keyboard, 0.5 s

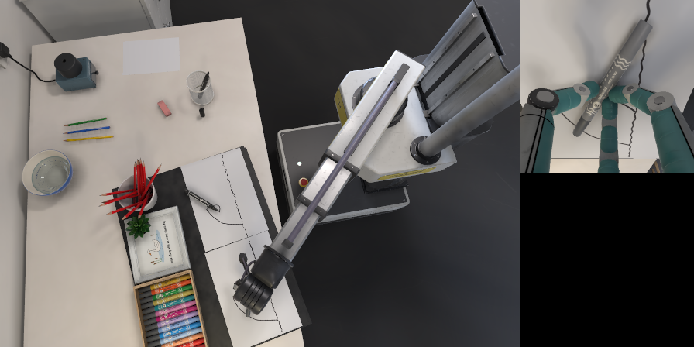R -6 1045 -47, 0 100 -1, 98 0 -18, 8, tips 0 -19 146, 8 6 144, -5 6 144. Camera 1804, 1 96 29, 100 -1 0

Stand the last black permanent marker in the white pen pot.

> z34 thumb 0 -15 3 index 17 10 4 middle -20 12 4
